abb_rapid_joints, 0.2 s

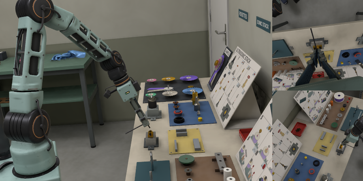R joints -50 15 -20 123 -23 31 61, 455 176 96, 36 -11 -93, 19 98 -4, 3. Torso joints 273. Base. Camera 131 -1048 646, 23 92 -31, 96 -27 -10
MoveAbsJ [-50.4,14.6,-19.9,122.5,-22.6,31.0,60.6], vmax, fine, tool0;
g_MoveTo 3.0;
Set_torso [272.9];
Set_base [0.0,0.0,0.0];

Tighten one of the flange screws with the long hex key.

MoveAbsJ [-42.6,14.1,-13.6,120.3,-19.0,34.1,35.2], vmax, fine, tool0;
g_MoveTo 0.0;
